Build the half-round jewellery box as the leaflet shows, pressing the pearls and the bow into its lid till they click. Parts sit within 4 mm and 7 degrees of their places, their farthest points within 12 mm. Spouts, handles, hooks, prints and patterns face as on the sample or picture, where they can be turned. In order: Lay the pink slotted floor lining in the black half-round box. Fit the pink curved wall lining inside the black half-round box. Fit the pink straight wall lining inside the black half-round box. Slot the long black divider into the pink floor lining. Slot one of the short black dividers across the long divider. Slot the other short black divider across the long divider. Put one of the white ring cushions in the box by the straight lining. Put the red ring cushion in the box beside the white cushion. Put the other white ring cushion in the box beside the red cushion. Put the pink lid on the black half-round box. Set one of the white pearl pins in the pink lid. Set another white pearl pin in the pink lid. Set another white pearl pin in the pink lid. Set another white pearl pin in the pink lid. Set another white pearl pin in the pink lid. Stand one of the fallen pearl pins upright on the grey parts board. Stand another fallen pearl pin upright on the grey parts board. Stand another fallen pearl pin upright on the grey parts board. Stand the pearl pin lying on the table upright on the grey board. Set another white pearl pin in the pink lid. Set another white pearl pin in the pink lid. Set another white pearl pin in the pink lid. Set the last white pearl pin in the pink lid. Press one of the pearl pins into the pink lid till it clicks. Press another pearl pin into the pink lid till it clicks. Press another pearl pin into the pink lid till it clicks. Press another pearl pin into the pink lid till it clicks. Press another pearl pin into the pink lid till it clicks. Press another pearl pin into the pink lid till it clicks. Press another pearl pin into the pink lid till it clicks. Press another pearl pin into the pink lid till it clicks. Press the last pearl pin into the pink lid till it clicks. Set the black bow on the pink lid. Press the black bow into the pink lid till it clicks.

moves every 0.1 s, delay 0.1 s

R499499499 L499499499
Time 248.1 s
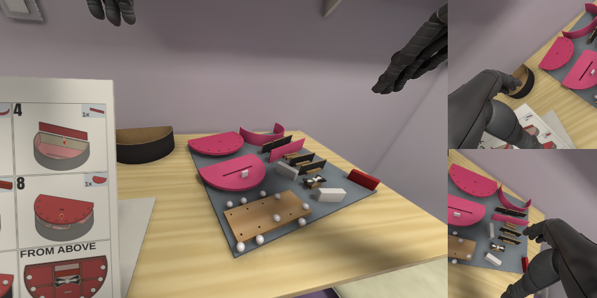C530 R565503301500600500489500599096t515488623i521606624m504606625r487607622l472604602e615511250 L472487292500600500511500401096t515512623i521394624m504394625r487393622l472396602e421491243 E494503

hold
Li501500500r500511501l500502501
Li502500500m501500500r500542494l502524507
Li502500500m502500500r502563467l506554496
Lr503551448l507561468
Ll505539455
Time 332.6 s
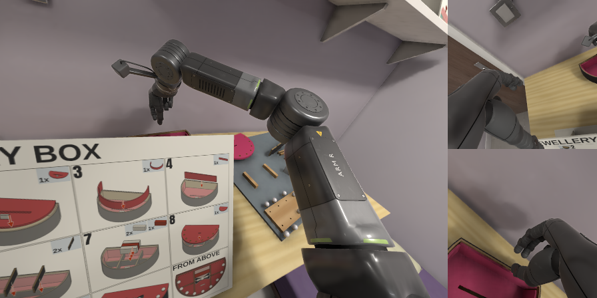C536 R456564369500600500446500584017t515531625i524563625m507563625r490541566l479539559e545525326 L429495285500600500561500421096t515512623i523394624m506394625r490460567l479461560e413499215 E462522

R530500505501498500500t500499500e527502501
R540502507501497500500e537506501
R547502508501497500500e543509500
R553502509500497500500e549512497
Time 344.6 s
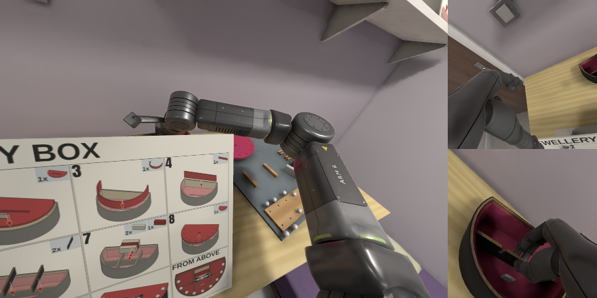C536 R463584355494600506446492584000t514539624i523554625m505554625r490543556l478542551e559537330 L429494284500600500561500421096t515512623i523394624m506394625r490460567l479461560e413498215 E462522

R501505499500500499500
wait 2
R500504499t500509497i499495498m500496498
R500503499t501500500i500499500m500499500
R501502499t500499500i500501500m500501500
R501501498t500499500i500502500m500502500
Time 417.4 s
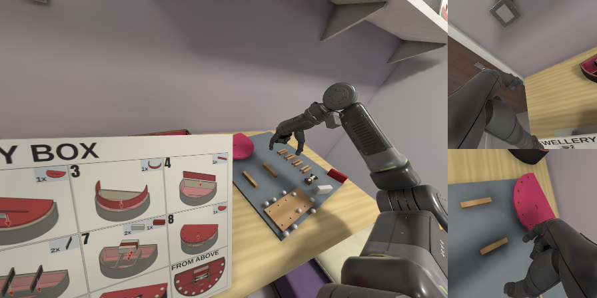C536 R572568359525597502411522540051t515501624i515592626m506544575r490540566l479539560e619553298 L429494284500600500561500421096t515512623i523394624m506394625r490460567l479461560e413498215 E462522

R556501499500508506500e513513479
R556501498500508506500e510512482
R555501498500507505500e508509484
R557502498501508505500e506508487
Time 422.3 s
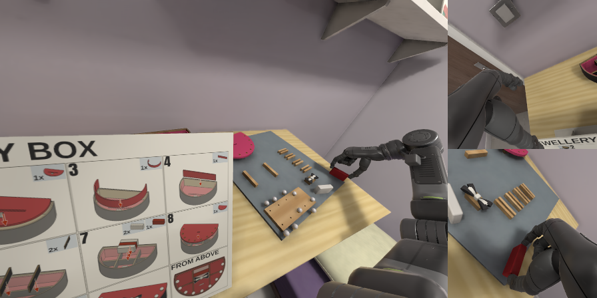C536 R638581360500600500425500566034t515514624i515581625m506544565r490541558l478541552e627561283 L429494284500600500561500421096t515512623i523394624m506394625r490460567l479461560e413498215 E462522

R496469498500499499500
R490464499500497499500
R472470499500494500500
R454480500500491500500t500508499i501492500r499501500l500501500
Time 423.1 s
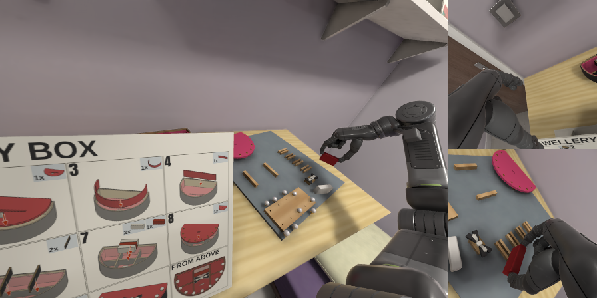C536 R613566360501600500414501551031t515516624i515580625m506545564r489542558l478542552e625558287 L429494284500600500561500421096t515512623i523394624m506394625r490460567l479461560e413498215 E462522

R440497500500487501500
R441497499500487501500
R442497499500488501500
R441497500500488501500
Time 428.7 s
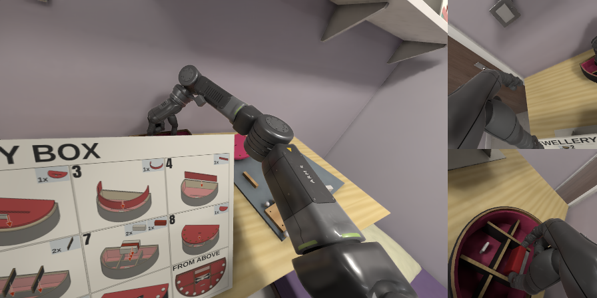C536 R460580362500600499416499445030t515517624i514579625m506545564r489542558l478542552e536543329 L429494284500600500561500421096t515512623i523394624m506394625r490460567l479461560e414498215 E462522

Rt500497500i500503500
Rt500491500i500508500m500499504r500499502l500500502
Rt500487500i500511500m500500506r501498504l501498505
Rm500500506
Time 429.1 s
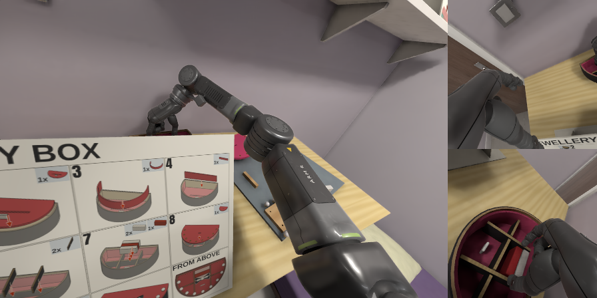C536 R460580362500600499416499445039t515511624i514585626m506544566r490542559l478541553e536543329 L429494284500600500561500421096t515512623i523394624m506394625r490460567l479461560e414498215 E462522

Ri501504500m500500506r500498504l500500503
Rr500499503l500500502
Rl500500502
Rm500500501r500500502
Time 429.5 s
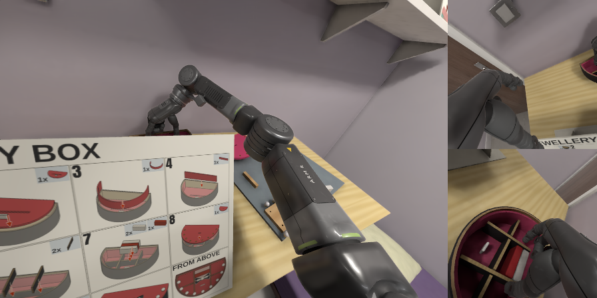C536 R460580362500600499416499445050t515502624i515591626m506544573r490539564l478540558e536543329 L429494284500600500561500421096t515512623i523394624m506394625r490460567l479461560e414498215 E462522

hold
Rm500500501l500499501
Rr500501501
R501497499
R500493499l501500500
R500486498
R500480498
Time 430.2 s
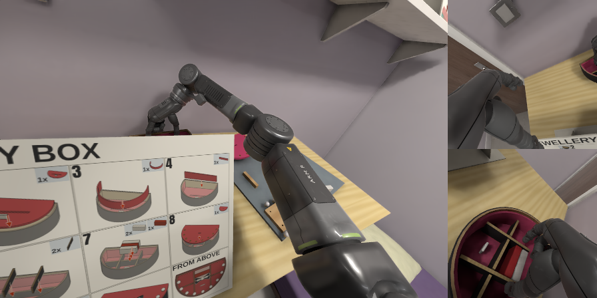C536 R460578362500600499416499445050t514502624i515591626m506544574r490540566l479539560e536543329 L429494284500600500561500421096t515512623i523394624m506394625r490460567l479461560e413498215 E462522

R501476498
R500475498
R500478498
R500484498
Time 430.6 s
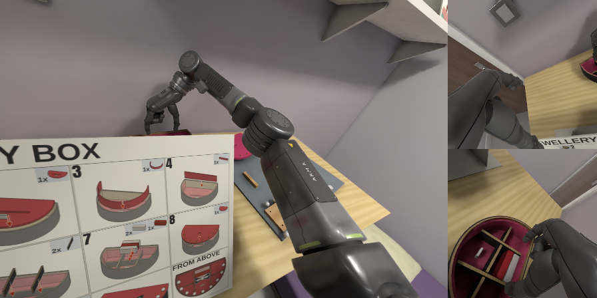C536 R460569362500600499416499445050t514502624i515591626m506544574r490540566l479539560e534539328 L429494284500600500561500421096t515512623i523394624m506394625r490460567l479461560e413498215 E462522

R501490499
R501494499
hold
hold
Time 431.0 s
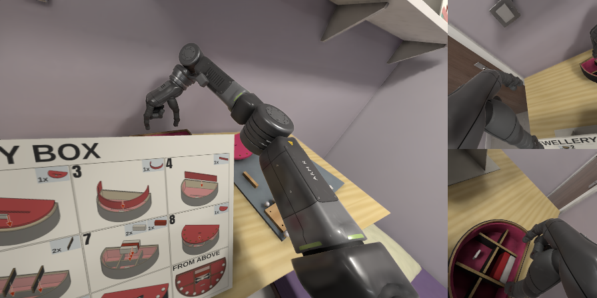C536 R460566362500600499416499445050t514502624i515591626m506544574r490540566l479539560e532536327 L429494284500600500561500421096t515512623i523394624m506394625r490460567l479461560e414498215 E462522

R506499497t501499500i500501500
R513500496501500500500e520499503
R524500495502501501500
R533500492503502502500t500499500
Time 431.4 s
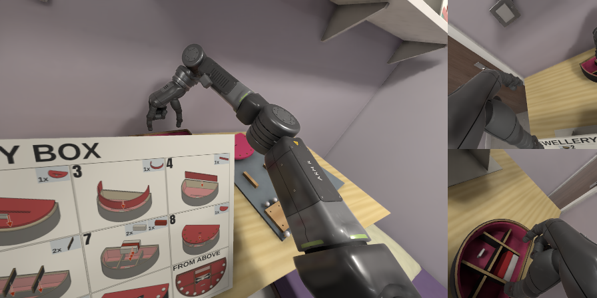C536 R464566361500600500416500445051t515502624i515592626m506544574r490540566l479539560e536536328 L430494284500600500561500421096t515512623i523394624m506394625r490460567l479461560e414498215 E462522

R544500490504503503500
R552500489505504503500
R556500488505504503500
R556501487504503503500e563508488
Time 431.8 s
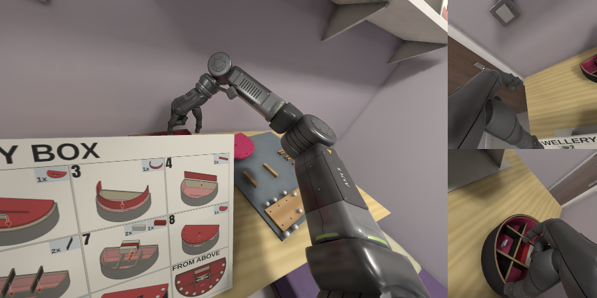C536 R482567358496600507414500449052t515501624i515592626m506544574r490540566l479539560e561538330 L430494284500600500561500421096t515512623i523394624m506394625r490460567l479461560e413498215 E462522

R557501487504503502500e560508483
R557501487505504502500e557510479
R558501487505504502500e555512475
R558501488505503503500e550513472
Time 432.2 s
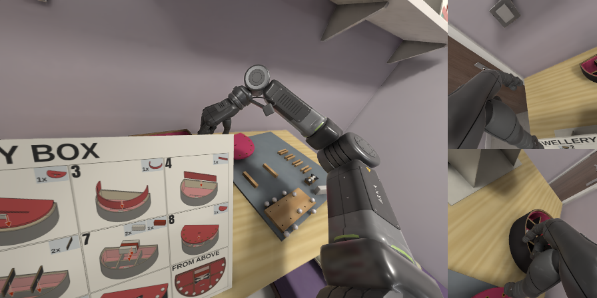C536 R505568354493599514411500454052t515501624i515592626m506544574r490540566l479539560e587542323 L429494284500600500561500421096t515512623i523394624m506394625r490460567l479461560e413498215 E462522

R557501488505503502500
R557501488505504502500
R557502487505504502500
R557501488505503502500
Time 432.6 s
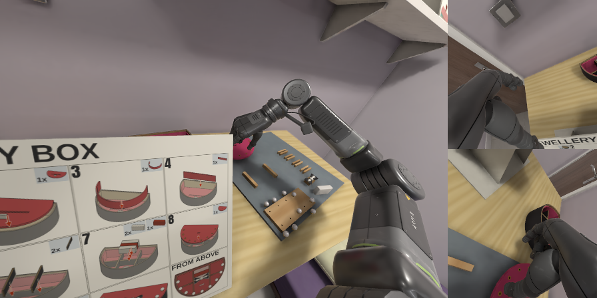C536 R528569350490597522409500459052t515501624i515592626m506544574r490540566l479539560e607548310 L429494284500600500561500421096t515512623i523394624m506394625r490460567l479461560e413498215 E462522

R557501488505503502500
R556501488505504502500e529518460
R557501487505504501500
R557501488505503501500
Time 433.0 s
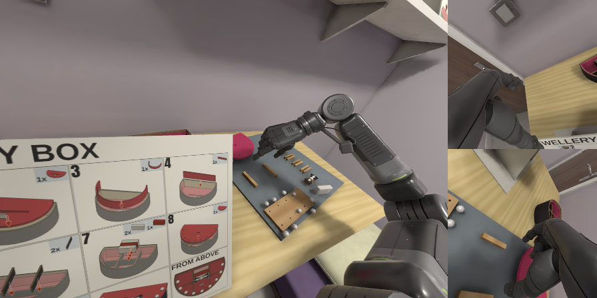C536 R552569346488595530407500463052t515501624i515592626m506544574r490540566l479539560e622555293 L429494285500600500561500421096t515512623i523394624m506394625r490460567l479461560e413498215 E462522

R557501488505503501500
R557501488505504502500e513518463
R557501487506504502500
R557502488506504501500
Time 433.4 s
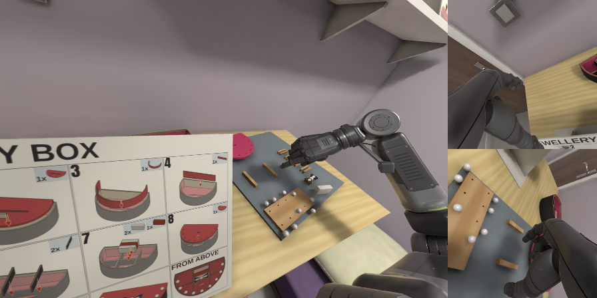C536 R575570342487592537405499468052t515501624i515592626m506544574r490540566l479539560e629562277 L429494285500600500561500421096t515512623i523394624m506394625r490460567l479461560e413499215 E462522

R556502488505504501500
R553501489505503501500
R547501490504503500500e501511483
R538502491504503500500e501505485
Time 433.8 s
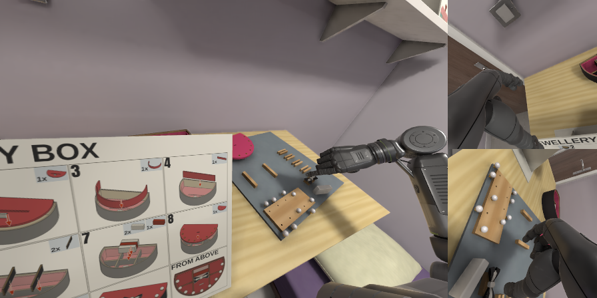C536 R598571338487588545404500472052t515501624i515592626m506544574r490540566l479539560e632568264 L429494285500600500561500421096t515512623i523394624m506394625r490460567l479461560e412499215 E462522

R525504494e502499485
R514504496e503493486
R506503498501500500500
hold
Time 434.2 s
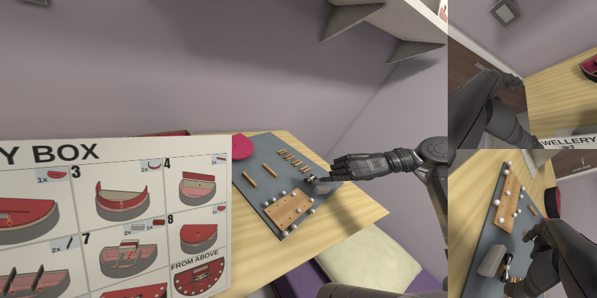C535 R607574337487587548403500474052t515501624i515592626m506544574r490540566l479539560e632569259 L428495285500600500561500421096t515512623i523394624m506394625r490460567l479461560e412499216 E462522

hold
hold
hold
hold
hold
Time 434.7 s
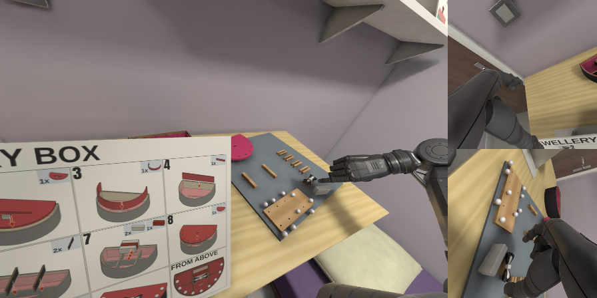C535 R607575337487587548403500474052t515501624i515592626m506544574r490540566l479539560e632569258 L428495285500600500561500421096t515512623i523394624m506394625r490460566l479461560e412499216 E462522

R499498499
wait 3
R500502499
R500507499
R501514499500501500500
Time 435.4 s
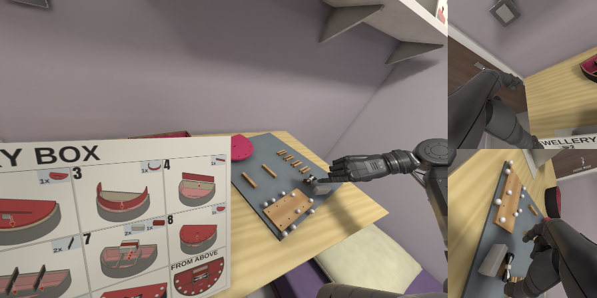C535 R607576337487587548403500474052t515501624i515592626m506544574r490540566l479539560e632569258 L428495285500600500561500421096t515512623i523394624m506394625r490460566l479461560e412499216 E462522

R501517500
R501517500
R500514499
R500511499
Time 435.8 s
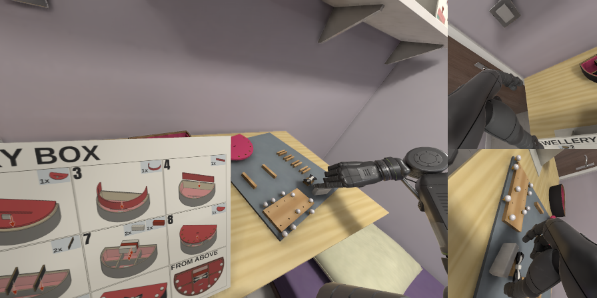C535 R607583338488587548403500475052t515501624i515592626m506544574r490540566l479539560e632572255 L428495285500600500561500421096t515512623i523394624m506394625r490460566l479461560e412499216 E462522

R500508499
hold
hold
hold
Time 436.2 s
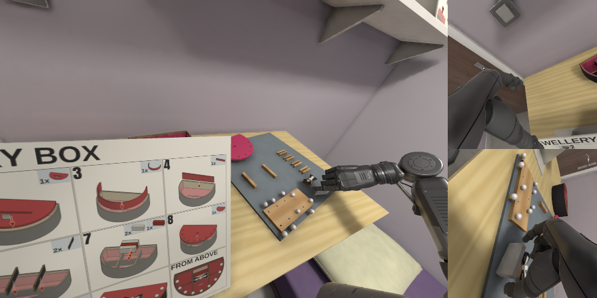C535 R607586338488587548403500475051t515502624i515592626m506544574r490540566l479539560e632573255 L428495285500600500561500421096t515512623i523394624m506394625r490460566l479461560e412499216 E462522

Rt500504500i500498500
Rt500506500i500496500
Rt500506500
Rt500506500i500496500
Rt500505500i500496500
Rt500505500i500496500
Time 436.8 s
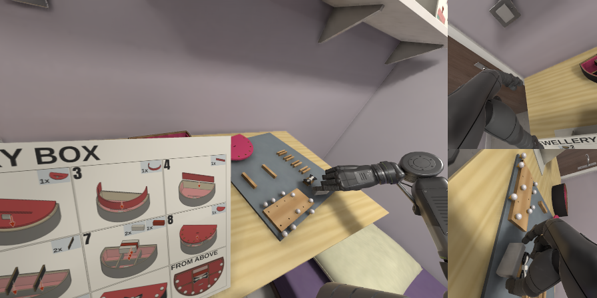C535 R607586338488587548403500475042t515508624i515587626m506544574r490540566l479539560e632573255 L428495285500600500561500421096t515512623i523394624m506394625r490460566l479461560e412499216 E462522

Rt500505500i500496500
Rt500501500i500499500
Rt500505500i500495500m500500498r500500499l500500499
Rt500506500i500493500m500500497r500500497l500500497
Rt500507500i500493500m500500497
Rt501507500i501493500m500500497r500500497
Rt501507500m500500497r500500497l501501498
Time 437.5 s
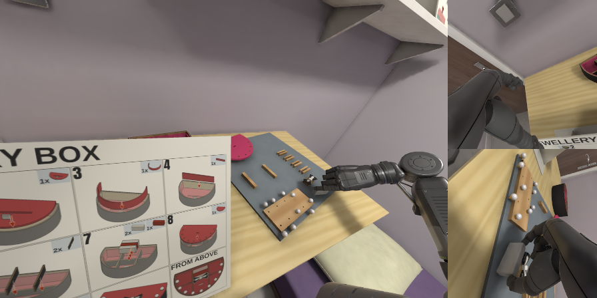C535 R607586338488587548403500475037t515512624i515584626m506544571r490540563l479539557e632573255 L428495285500600500561500421096t515512623i523394624m506394625r490460566l479461560e412499216 E462522

Rm500500497l501501498
Rt500507499i500493499m500500497r500500497l500501498
hold
R500497499m500500497r500501498l500500498
R499492499
R499486499
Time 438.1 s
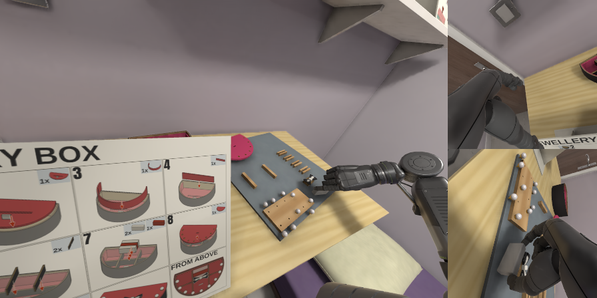C535 R607585338488587548403500475035t515513624i515582625m506544567r490540559l479540554e632573255 L428495285500600500561500421096t515512623i523394624m506394625r490460566l479461560e412499216 E462522

R499482499t501508500i500492500m500501499r499501499l500501499
R499475499
R496468499e500492515
R484466501500499500500e500491517
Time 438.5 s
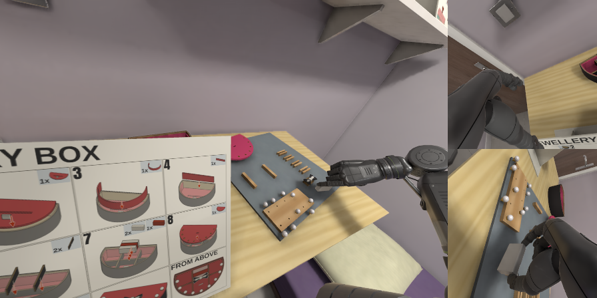C535 R607579338488587548403500475034t515515624i515581625m506545565r490542558l478541552e632570257 L428495285500600500561500421096t515512623i523394624m506394625r490460566l479461560e412499216 E462522

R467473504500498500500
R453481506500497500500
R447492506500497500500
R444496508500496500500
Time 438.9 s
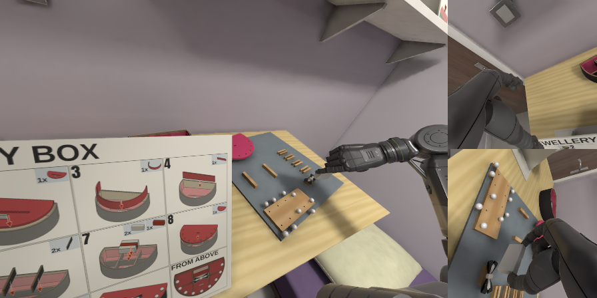C536 R596567339487587548404500473032t516515625i515580625m506545565r490542558l478541552e632566263 L429495285500600500561500421096t515512623i523394624m506394625r490460566l479461560e412499216 E462522

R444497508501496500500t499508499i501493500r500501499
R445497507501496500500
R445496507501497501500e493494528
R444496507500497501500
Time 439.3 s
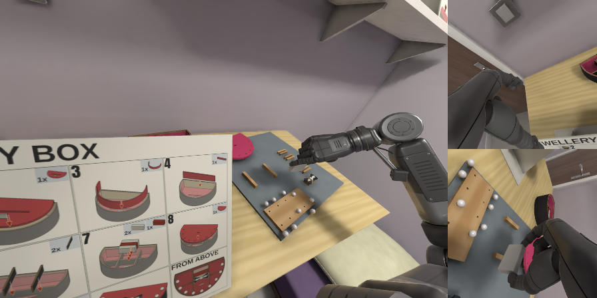C536 R573566342485587547405501468031t515516624i515580626m506545565r490542557l478541552e631562271 L429495285500600500561500421096t515512623i523394624m506394625r490460566l479461560e412499215 E462522

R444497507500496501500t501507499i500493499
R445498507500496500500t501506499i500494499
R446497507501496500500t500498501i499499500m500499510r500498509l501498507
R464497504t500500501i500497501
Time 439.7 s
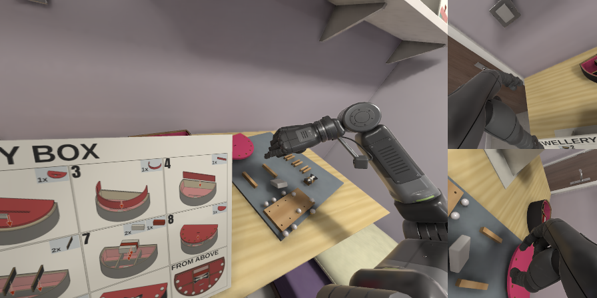C536 R551566345482587546407501463018t515525623i516571625m506545565r490543557l478541552e626558285 L429495285500600500561500421096t515512623i523394624m506394625r490460566l479461560e412499215 E462522

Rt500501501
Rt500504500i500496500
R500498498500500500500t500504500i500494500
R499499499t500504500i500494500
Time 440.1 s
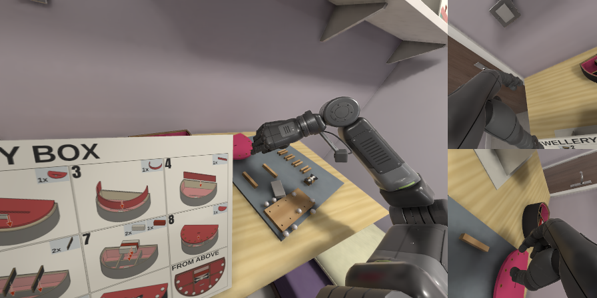C536 R542565346482587546408501462015t515526624i516568626m506544574r490540566l479539559e623555291 L429495285500600500561500421096t515512623i523394624m506394625r490460566l479461560e413499215 E462522

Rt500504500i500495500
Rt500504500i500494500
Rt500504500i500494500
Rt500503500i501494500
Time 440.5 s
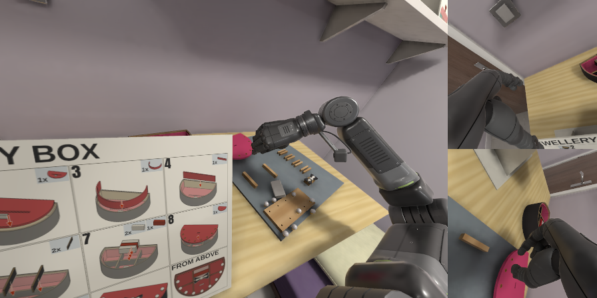C536 R541565346482587546408501462007t515531624i516562626m506544574r490541566l479539559e623555291 L429495285500600500561500421096t515512623i523394624m506394625r490460566l479461560e413499215 E462522

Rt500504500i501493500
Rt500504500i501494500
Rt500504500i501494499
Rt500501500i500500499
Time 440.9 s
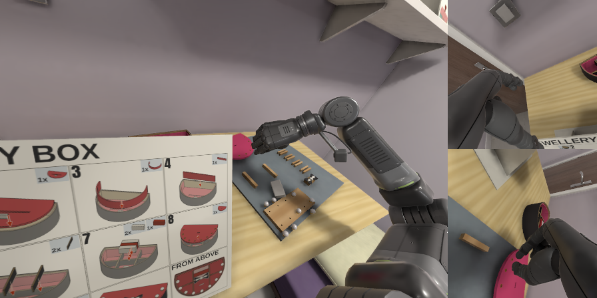C536 R541565346482587546408501462000t515535624i516554626m506544574r490541566l479539559e623555291 L429495285500600500561500421096t515512623i523394624m506394625r490460566l479461560e413499215 E462522

R500498498500501500500t499494500i498511499
R501499498499503499500t500488500i498517500
R502499497497507499500t500484500i499520500
R503499496495510498500t500482500i499519500
